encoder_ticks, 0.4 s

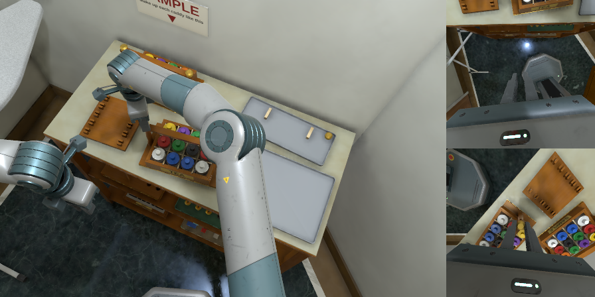R joints 109 -7 -122 60 -55 72 129, 685 100 150, 0 0 -100, 96 28 0, 23. L joints 111 45 -87 137 -68 91 -100, 393 181 247, 0 0 -100, -23 -97 0, 17. Torso joints 658. Base. Camera 175 -137 1087, 43 0 -90, 7 -100 3
3288,1965,660,2725,1421,2873,3520,23,3307,2554,1056,3611,1280,3082,914,17,658,0,0,2048

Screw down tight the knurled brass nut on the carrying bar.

3289,1964,661,2722,1423,2877,3520,34,3307,2555,1056,3612,1280,3081,914,17,658,0,0,2048
